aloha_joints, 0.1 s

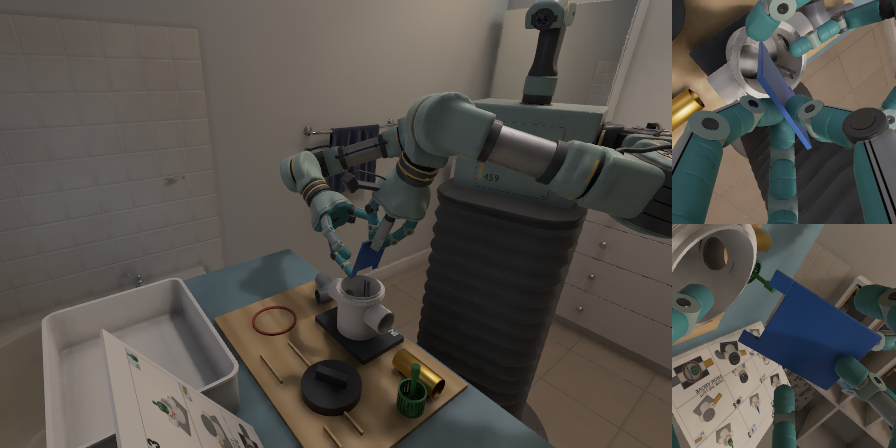R joints 47 59 -43 112 -87 63 121, 483 -158 195, 21 85 -48, 12 46 88, 101, tips 0 -59 147, 51 30 147, -51 29 147. L joints 91 7 -76 80 -109 100 -61, 492 -115 242, -12 -40 -91, -22 -88 42, 1, tips 0 10 147, 6 -5 146, -6 -5 146. Torso joints 401. Base. Camera 1000 179 525, -73 -56 -40, -62 78 3
[1.594, 0.119, -1.326, 1.393, -1.898, 1.742, -1.065, 0.01, 0.000, 0.010, 0.147, 0.006, -0.005, 0.146, -0.006, -0.005, 0.146, 0.816, 1.022, -0.756, 1.950, -1.521, 1.105, 2.117, 0.71, 0.000, -0.059, 0.147, 0.051, 0.030, 0.147, -0.051, 0.029, 0.147, 0.401, 0.000, 0.000, 0.000]

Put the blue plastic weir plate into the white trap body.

[1.595, 0.119, -1.326, 1.393, -1.898, 1.742, -1.064, 0.00, 0.000, -0.002, 0.141, -0.006, 0.004, 0.138, 0.007, 0.004, 0.138, 0.798, 1.098, -0.709, 1.940, -1.436, 1.147, 2.033, 0.72, 0.000, -0.059, 0.146, 0.050, 0.030, 0.147, -0.051, 0.030, 0.147, 0.401, 0.000, 0.000, 0.000]
